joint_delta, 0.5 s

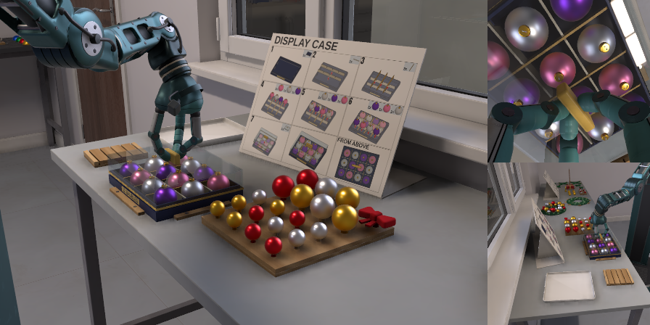R joints 24 43 50 -33 -100 -85, 522 -242 81, 2 13 -99, 55 83 12, 6, tips 0 -8 148, 16 9 152, -7 4 148. Torso joints 713. Base. Camera -607 -337 449, 94 -4 -33, -5 -100 -3

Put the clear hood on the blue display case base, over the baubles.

R500500496500503502522t500483505i504503500m486509505 B500500500
